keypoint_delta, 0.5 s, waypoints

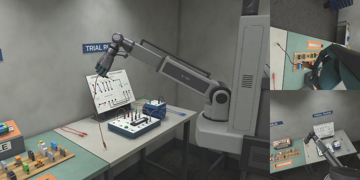R -199 239 1206, -53 80 28, -8 29 -96, 0, tips 17 40 103, 21 52 103, 7 33 76, -8 30 68, -17 30 61. Base. Camera 667, 0 26 97, 100 1 0

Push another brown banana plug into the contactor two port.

R508490509500499502499499502t500503499i500496497m500500500r500500498l501500501
